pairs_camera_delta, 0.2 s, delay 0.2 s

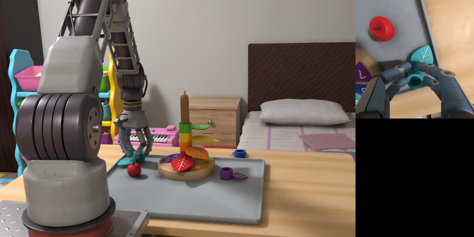R -138 114 1431, 4 97 25, -86 -10 51, 8, tips 18 -14 144, 18 10 143, -18 24 146, -18 -23 146. Base. Camera 504, -3 -97 -25

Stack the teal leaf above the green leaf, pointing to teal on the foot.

position x=+11 y=-68 z=-22 rotation rx=+0.7 ry=+18.4 rz=+5.1 grip=-1 thumb thumb_x=+0 thumb_y=+0 thumb_z=+0 index index_x=+0 index_y=+0 index_z=+0 middle middle_x=+0 middle_y=-12 middle_z=-4 ring ring_x=+0 ring_y=+13 ring_z=-4
